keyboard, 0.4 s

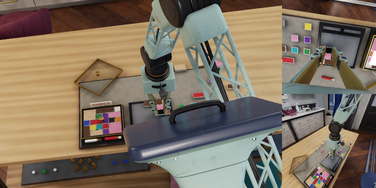R -40 1446 984, 0 100 0, -100 0 -9, 25. Base. Camera 2301, -7 80 59, 100 8 0

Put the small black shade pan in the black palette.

> d1 w1 z15
